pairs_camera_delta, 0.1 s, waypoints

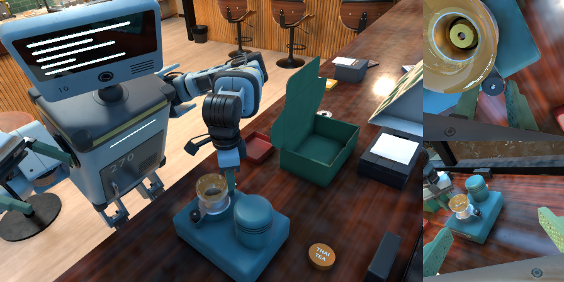R -306 72 513, 94 34 7, -18 66 -73, 110. L 49 100 722, 12 80 59, -6 -59 81, 31. Base. Camera 650, -12 -79 -60

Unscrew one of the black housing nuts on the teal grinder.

R: position x=+0 y=+0 z=+0 | L: position x=+0 y=+1 z=+0 rotation rx=-1.1 ry=-7.1 rz=-5.4 grip=-11 | base forward=+0 left=+0 turn_left=+0.0
